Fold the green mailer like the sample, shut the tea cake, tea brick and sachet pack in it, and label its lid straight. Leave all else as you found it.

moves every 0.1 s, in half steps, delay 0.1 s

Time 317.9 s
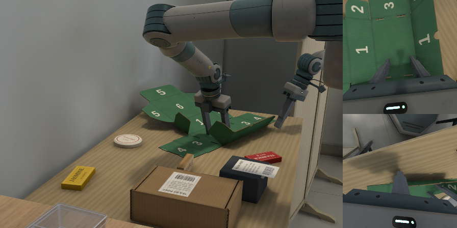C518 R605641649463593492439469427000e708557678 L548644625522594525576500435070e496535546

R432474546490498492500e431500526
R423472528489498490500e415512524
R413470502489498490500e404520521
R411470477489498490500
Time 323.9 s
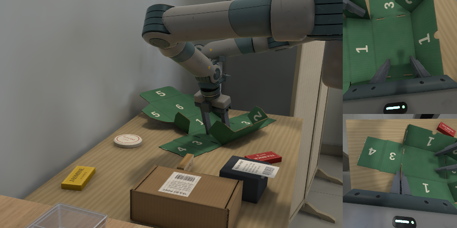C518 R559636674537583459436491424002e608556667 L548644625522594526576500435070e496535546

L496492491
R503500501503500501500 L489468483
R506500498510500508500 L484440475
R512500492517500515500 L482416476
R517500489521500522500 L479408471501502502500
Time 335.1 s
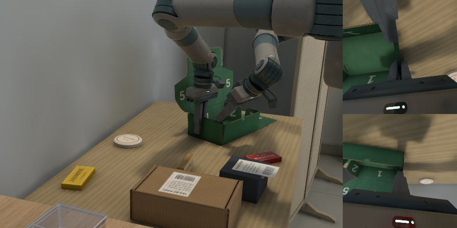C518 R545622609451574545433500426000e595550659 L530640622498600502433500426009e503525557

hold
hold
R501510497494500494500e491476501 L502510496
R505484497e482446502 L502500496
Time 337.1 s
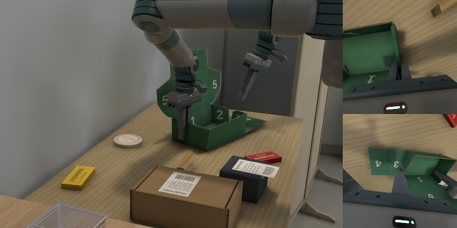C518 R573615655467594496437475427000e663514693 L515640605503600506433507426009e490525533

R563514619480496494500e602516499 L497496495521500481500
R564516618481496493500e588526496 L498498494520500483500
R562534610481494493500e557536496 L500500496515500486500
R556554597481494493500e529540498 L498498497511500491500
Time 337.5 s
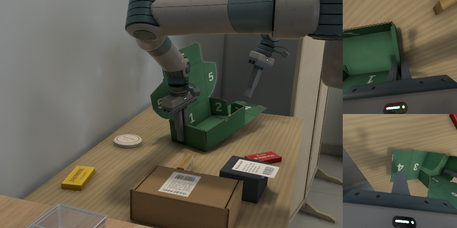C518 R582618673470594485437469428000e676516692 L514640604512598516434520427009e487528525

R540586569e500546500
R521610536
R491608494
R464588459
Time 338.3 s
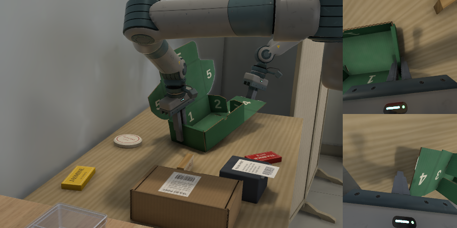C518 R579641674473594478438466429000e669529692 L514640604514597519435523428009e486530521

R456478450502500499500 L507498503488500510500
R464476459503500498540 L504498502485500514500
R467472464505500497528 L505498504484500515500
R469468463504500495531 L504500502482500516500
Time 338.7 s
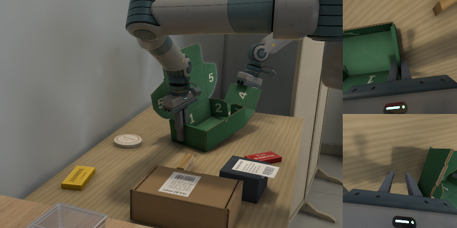C518 R571638666474594479438467429054e660527692 L514640605508599512434515426009e487527526

R467458460504500495500 L504502500481500519500
R468448461506500494500 L506500501483500518500
R470434465e459458496 L503500501487500513500
R472422468505500497500 L502500499
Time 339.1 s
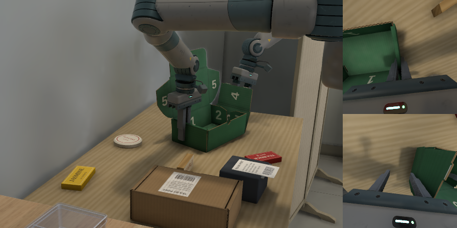C518 R566630659477596482437471428072e652522692 L515640606498600503433501426009e491525537

R469412463502500496500
R463412455500500496500
R455442446
R450480442e433490484
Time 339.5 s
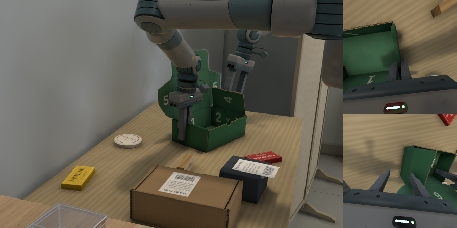C518 R561618654479596483436473428072e648515691 L515640605497600501433499426009e492525539

R452518445497500502500 L501500497
R458542453
R471554466496500505500
R482556476
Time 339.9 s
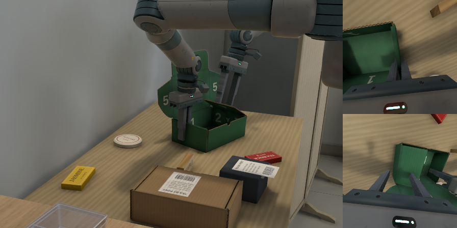C518 R553620646479596481436472428072e638515688 L515640605497600501433499426009e492525539

R489550486502500499500
R492544488509502492494
R495540492516502485500
R498538494521502481495 L501500497498500501517
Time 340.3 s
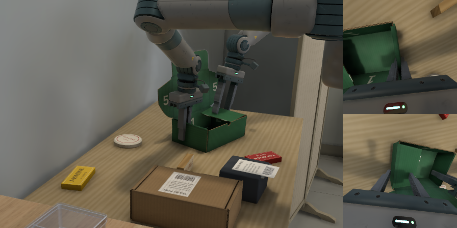C518 R551629643481597484435476428066e630521686 L515640605497600501433499426009e492525539

R501536497525500479500e414498463
R504536502525500476493e417498461
R507536507527500475500e418500458
R510534512526502474493
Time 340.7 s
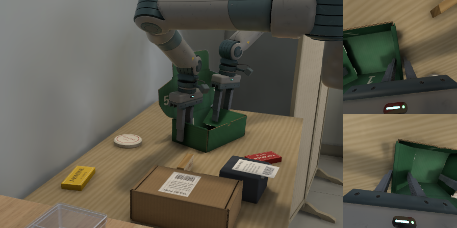C518 R551636644494600498433494426054e617520680 L515640605497600501433498426026e492525539

R514528515525502476500e438520464 L502498499
R515518516522500479491e455530472
R518512517516500485500e479528485
R517508515507500493462
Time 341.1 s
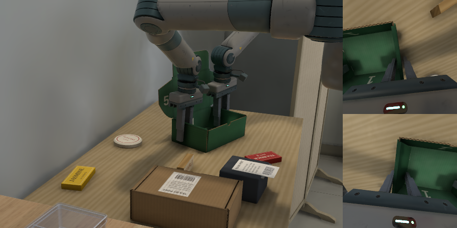C518 R553639646506599510433512427038e609523675 L515640605497600500433498426026e492525539

R510506508493500507500
R507508503484500515500
R506508501487500513500
hold
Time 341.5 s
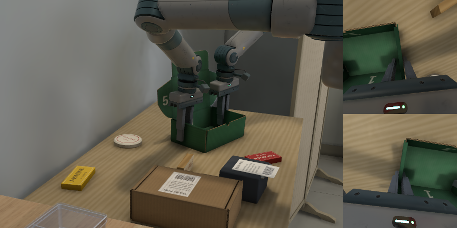C518 R553639647499600503433501426009e615525679 L515640605497600500433498426026e492525539

hold
hold
hold
R504508500500500500500
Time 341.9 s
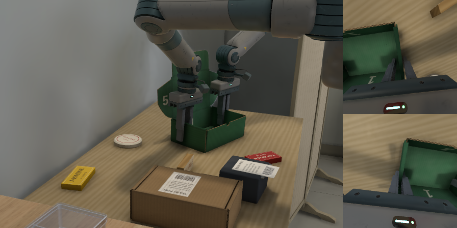C518 R553639647498600502433500426008e617525680 L515640605497600500433498426026e492525539

hold
hold
hold
L509454492
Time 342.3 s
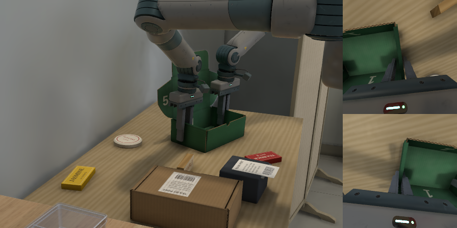C518 R554639647498600502433500426008e617525680 L515640605497600500433498426026e492525539

L519410485
L531380482503500501500
L541382483505500504500e496418483
L551412491513500516500
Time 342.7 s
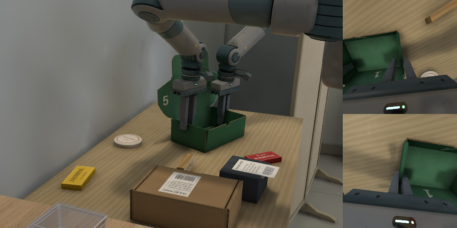C518 R554639647497600502433500426008e618525680 L518627603496600502433499426026e491517536

L559446502521502525500
L569474510530502531500
L574488514533502533474
L577492517534502535500
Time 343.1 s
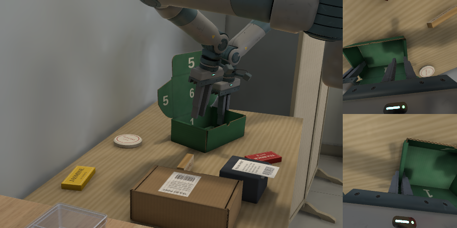C518 R554639647497600503433500426008e617525680 L529618604480597516433498426018e493508541

L579492518534500535500
L581490522536500534500
L580490524536500534500
L583492537531502530500
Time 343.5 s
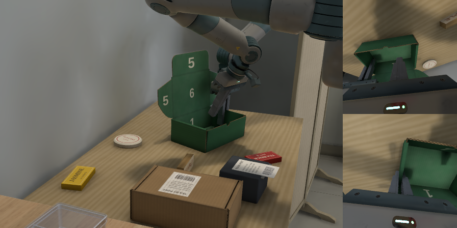C518 R554639647497600503433500426008e617525680 L542617607461586534433499426000e501516556

L586494552525502524500
L588500574
L590504592507500507500
L587506608
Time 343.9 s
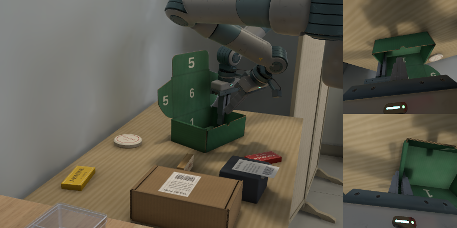C518 R554639647497600503433500426008e617525680 L555616616453577543432500427000e512523569

L581510607
L556520578
L529532541
R503512498 L509540513
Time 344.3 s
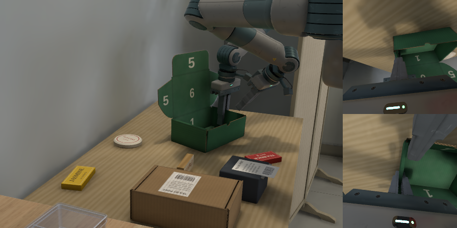C518 R554639647497600503433500426008e617525680 L567619632452576543433499426000e527527581

R503518498 L500540500
R503524498 L501534497
R503528498 L503534498
L503532498
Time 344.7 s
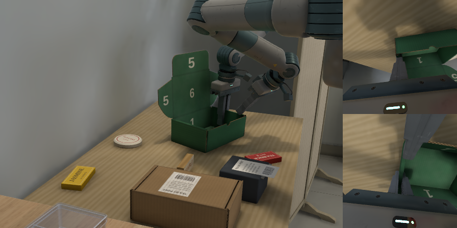C518 R554640647497600503433500426009e617526680 L567623633451575544433500426000e529531582

L503530498
hold
hold
R503510498 L504504500
R503498498499502498521 L507480496
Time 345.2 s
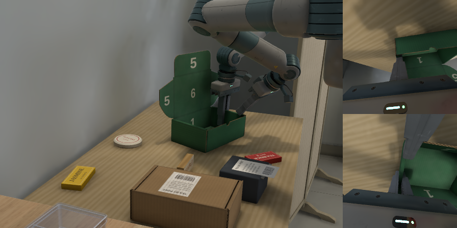C518 R554640647497600502433500426009e617526680 L567623633450574545433500426000e529532583

R503496498 L509452473
R503488498 L505432445
R505450492 L478434414
R508416487 L446454399
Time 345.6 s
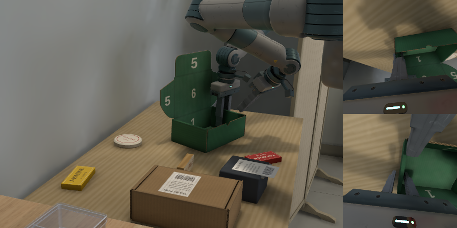C518 R554641648498600502432500426030e618526680 L568618631453576544432500426000e527527582

R510394486 L422472394
R508392487e516430506 L413482395500498500540
R506422491 L410486398494498494540
R508454490499496498500 L411488400488498489540
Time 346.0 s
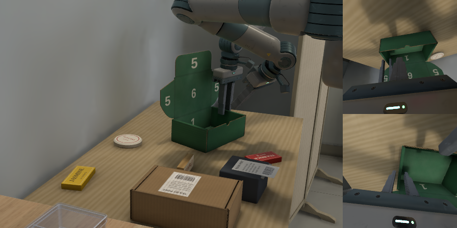C518 R555625646497600502432500427030e621516682 L557612614453576544432500427005e515521572

R520474473500484500500 L411490403484498482540
R533474452502470503500 L411490403481498479540e402436349
R541474435502460506500 L409490404481498479540
R544478424500456504540 L407486408481500479540
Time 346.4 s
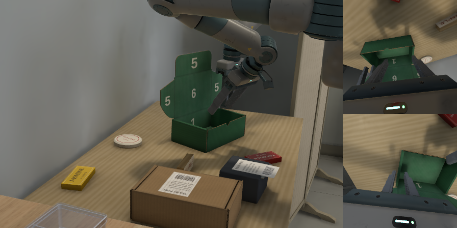C518 R559618641496600502440499420030e623510683 L540610596461584536433500426099e495510545

R539486417500454504540 L406482413481500479514e432458310
R534492413500452504540 L403480420480500480500e447466311
R531498411499452506518e471498485 L399478425480498480500e460478314
R530498409499454506500 L397476429481498479500e477482324
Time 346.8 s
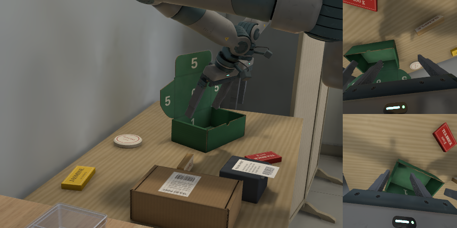C518 R564616630493600501460499408074e622509682 L526607583470591528433500426128e487504521

R527498409499454506500 L398472430481498479500e488482338
R526498407502454506500 L397470433483500480500e496498355
R523498407502454506500 L397470433483500480500e504500378
R518498407502454506500 L396470431481500481500e508500397
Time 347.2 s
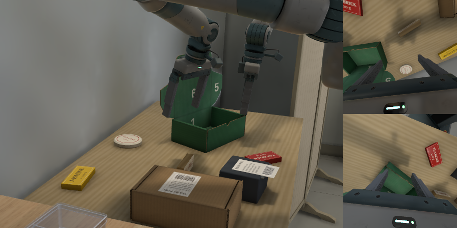C518 R569616615490599499486498401083e615509678 L509603571481597517433501425128e484502493

R516498406499454506500 L396470431480500480500e510494420
R514498408499452506500 L404470436483500480500e510494439
R511498407499452506500 L433478455487500487500
R508496406500454507500 L466486477493500493500
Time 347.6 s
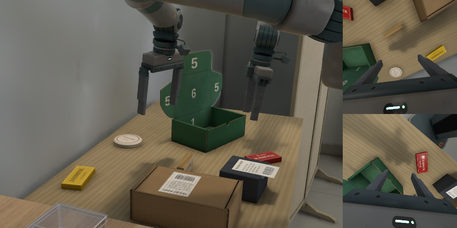C518 R571615597487599496517498401083e603510670 L489598559495600506434501425128e486501475

R507496405500454507500
R508496409500456504500
R506498436500468504500
R504498466
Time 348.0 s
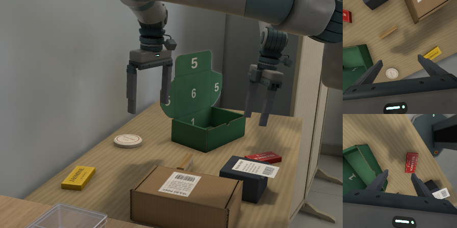C518 R572615582485599493542500409083e592511661 L487597557497600504434501425128e486501474

hold
hold
L504498500
hold
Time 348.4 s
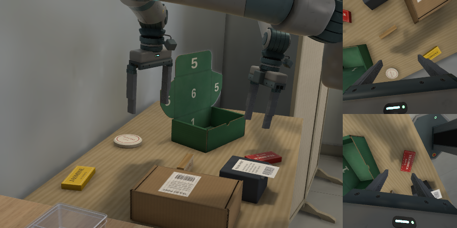C518 R572615579484598492546500411083e591511660 L486597557497600504434501425128e486501474

hold
hold
hold
R506500501
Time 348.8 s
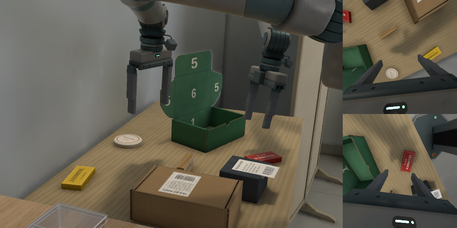C518 R572615579484598492546500411083e591512660 L487597557497600504434501425128e486501474

hold
L504498500
R503498501
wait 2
B496500499
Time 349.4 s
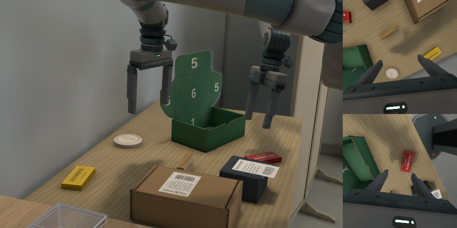C518 R573615579484598492546500411083e591512660 L487597557497600504434501425128e486501474

B485501497
R504498500500500500500 B474501494
B472501494
R508496495 B482500496
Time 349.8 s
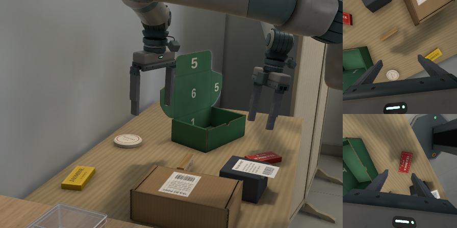C518 R578615576485598492545500411083e600512655 L492598554497600504433501426128e492501470

hold
hold
hold
hold
